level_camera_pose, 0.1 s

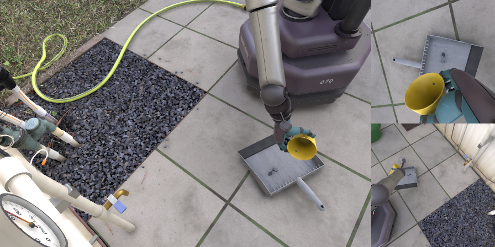R 331 741 372, 87 47 -18, -50 84 -22, 69, tips 15 6 125, 21 91 125, 4 90 125, -12 86 122, -27 87 110. Camera 906, -9 84 54, 99 10 0
R583685343587547482450584478069t500500500i500500500m500500500r500500500l500500500

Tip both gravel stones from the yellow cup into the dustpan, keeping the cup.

R583683342584550477445575463055t501514500i499492500m500496500
